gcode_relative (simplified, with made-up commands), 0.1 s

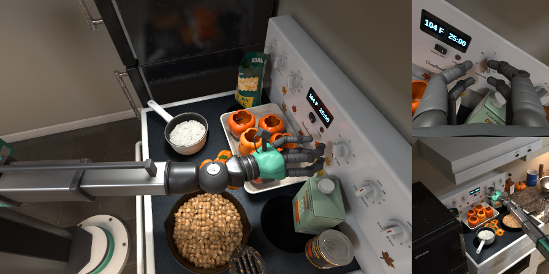R 1098 -157 229, 100 6 -3, 7 -86 50, 25, tips 18 -21 147, 18 20 146, -18 21 146, -18 -20 146. Camera 827 -377 683, 5 58 -81, 98 -20 -8

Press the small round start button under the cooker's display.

G91 G1 X0.2 Y14.5 Z-4.0 A-1.8 B0.8 C2.8 S25.8
